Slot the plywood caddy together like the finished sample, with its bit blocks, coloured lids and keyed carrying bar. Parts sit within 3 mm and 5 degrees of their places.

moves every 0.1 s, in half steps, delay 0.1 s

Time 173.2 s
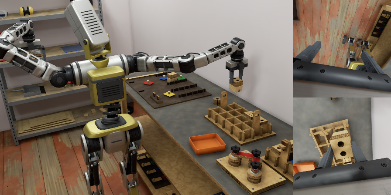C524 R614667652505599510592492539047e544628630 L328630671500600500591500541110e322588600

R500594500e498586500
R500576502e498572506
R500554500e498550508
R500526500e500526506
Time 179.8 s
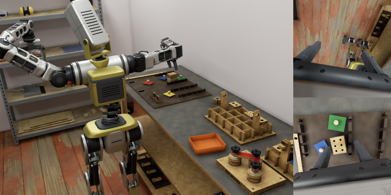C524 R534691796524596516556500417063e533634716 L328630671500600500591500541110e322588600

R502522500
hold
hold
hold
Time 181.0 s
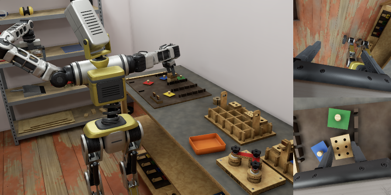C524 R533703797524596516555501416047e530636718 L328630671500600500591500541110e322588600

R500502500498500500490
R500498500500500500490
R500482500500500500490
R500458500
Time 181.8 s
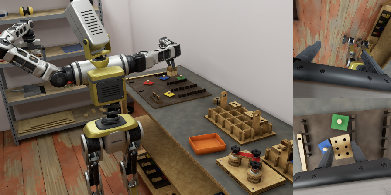C524 R533686796524596516554500416047e532633717 L328630671500600500591500541110e322588600

R545422444500518500500
R562448425500524502500
R573472414502530502500
R575486410502532502500
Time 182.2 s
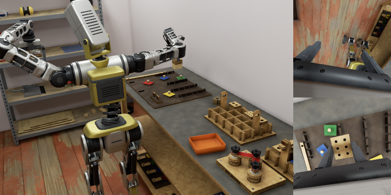C524 R544671784526596513541501409047e539631708 L328630671500600500591500541110e322588600

R575494410500532502500
R575494410500532502500
R575494408500532500500e526528431 Le500500502
R575494408500532500500
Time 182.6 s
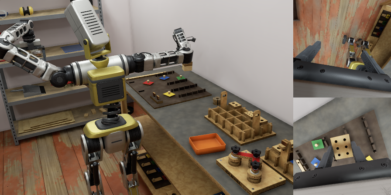C524 R560669764527596507518503402047e548635692 L328630671500600500591500541110e322588600

R573496410500530502500
R573496408500530502500e514512431
R569494406500532500500e512492425
R567492404500532500500e510470420
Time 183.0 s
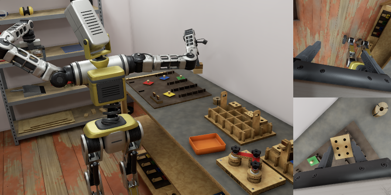C524 R576669744527596502495503400047e551640678 L328630671500600500591500541110e322588600

R563492403502532500500e504456418 Le500500502
R561492401502532500500e498448418
R558492397502532500500e492450419
R554492395502532500500e490466429
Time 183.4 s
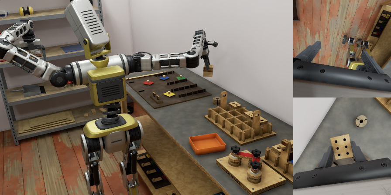C524 R590667723526596496472504404047e553632661 L328630671500600500591500541110e322588600

R550492395502532500500
R546494392502532500500
R542494390500532500500
R540494388500532500500
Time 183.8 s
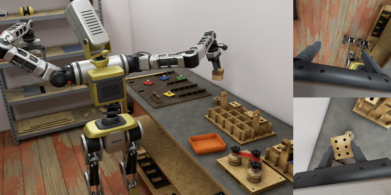C524 R600666700525597492450506414047e550627646 L328630671500600500591500541110e322588600

R538494388500532500500e481504449
R536494388502532500500e482508455
R534494390502532500500
R534494390502532500500
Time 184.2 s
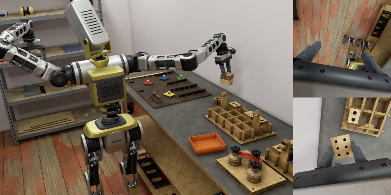C524 R609664676522597488431506428047e546627635 L328630671500600500591500541110e322588600

R536492390500532500500
R536494390500530500500e489502483
R534502392500530498500e497516490
R532518398502528498500e500520494
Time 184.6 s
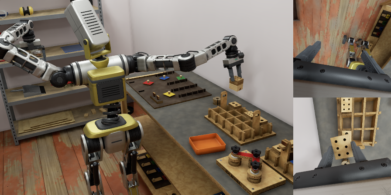C524 R616663652518597484416507446047e544626630 L328630671500600500591500541110e322588600

R527544417500524498500e500526496
R519566441500518498500e500540496
R512580469e500556498
R505582488500502500500e502568504
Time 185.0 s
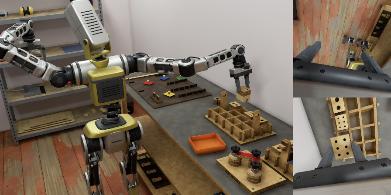C524 R621674636516597482408508461047e544633629 L328630671500600500591500541110e322588600

R500566500e500558506
R500546504e498542506
R500522502
R500506500
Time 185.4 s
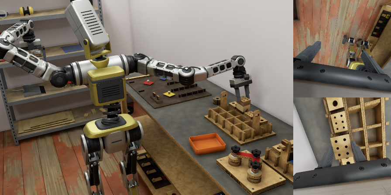C524 R622687636516597482408508461047e543645630 L328630671500600500591500541110e322588600

hold
hold
R498508502500502500500
R498516500e498514502
R498512496e498524506
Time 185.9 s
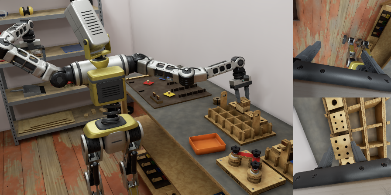C524 R621688636516597482408508461047e543646630 L328630671500600500591500541110e322588600

R496506494498500502500e499526510
R498506500490500505500e509514523
R504510506481500509500
R504520506486500507500
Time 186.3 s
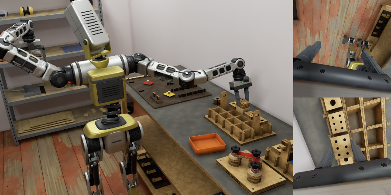C524 R621690636514596477408504461047e544650632 L328630671500600500591500541110e322588600

R502530504494500504500
R500536502
R500540502
R500540502
